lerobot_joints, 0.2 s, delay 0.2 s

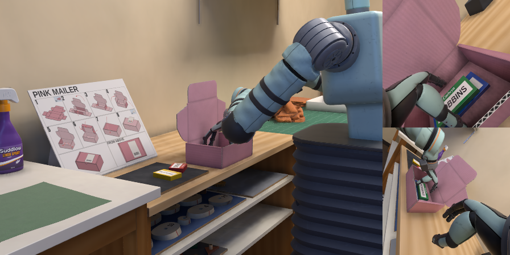R joints 11 51 -9 127 76 -73 19, 428 -229 884, 14 11 -98, 76 62 18, 40, tips 13 13 105, 18 66 105, 4 66 105. L joints 48 13 -55 93 40 -106 101, 483 -26 797, 0 0 -100, -100 1 0, 81, tips 13 11 103, 17 -86 105, 4 -91 105. Torso joints 240. Base. Camera -341 1462 1196, 52 -83 -19, -85 -53 0
{"right_j1.pos": 11.0, "right_j2.pos": 51.2, "right_j3.pos": -8.6, "right_j4.pos": 126.8, "right_j5.pos": 76.2, "right_j6.pos": -72.6, "right_j7.pos": 18.7, "right_grip.pos": 50, "right_thumb_x.pos": 12.6, "right_thumb_y.pos": 13.0, "right_thumb_z.pos": 104.7, "right_index_x.pos": 17.8, "right_index_y.pos": 65.8, "right_index_z.pos": 105.3, "right_middle_x.pos": 3.7, "right_middle_y.pos": 65.8, "right_middle_z.pos": 105.4, "left_j1.pos": 48.4, "left_j2.pos": 13.4, "left_j3.pos": -55.5, "left_j4.pos": 93.2, "left_j5.pos": 40.2, "left_j6.pos": -105.6, "left_j7.pos": 100.8, "left_grip.pos": 100, "left_thumb_x.pos": 13.0, "left_thumb_y.pos": 11.1, "left_thumb_z.pos": 103.0, "left_index_x.pos": 17.4, "left_index_y.pos": -86.5, "left_index_z.pos": 105.1, "left_middle_x.pos": 3.8, "left_middle_y.pos": -90.8, "left_middle_z.pos": 104.9, "t1.pos": 240.2, "forward.pos": 0.0, "left.pos": 0.0, "turn_left.pos": 0.0}

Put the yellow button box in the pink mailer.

{"right_j1.pos": 11.0, "right_j2.pos": 51.1, "right_j3.pos": -8.7, "right_j4.pos": 126.8, "right_j5.pos": 76.1, "right_j6.pos": -72.6, "right_j7.pos": 18.8, "right_grip.pos": 50, "right_thumb_x.pos": 12.8, "right_thumb_y.pos": 12.9, "right_thumb_z.pos": 104.7, "right_index_x.pos": 17.7, "right_index_y.pos": 66.5, "right_index_z.pos": 105.8, "right_middle_x.pos": 3.7, "right_middle_y.pos": 66.0, "right_middle_z.pos": 105.5, "left_j1.pos": 47.7, "left_j2.pos": 14.2, "left_j3.pos": -48.2, "left_j4.pos": 104.6, "left_j5.pos": 49.5, "left_j6.pos": -121.8, "left_j7.pos": 103.5, "left_grip.pos": 100, "left_thumb_x.pos": 13.0, "left_thumb_y.pos": 11.6, "left_thumb_z.pos": 102.9, "left_index_x.pos": 17.5, "left_index_y.pos": -89.9, "left_index_z.pos": 103.5, "left_middle_x.pos": 3.9, "left_middle_y.pos": -91.0, "left_middle_z.pos": 104.9, "t1.pos": 240.5, "forward.pos": 0.0, "left.pos": -0.1, "turn_left.pos": 0.0}
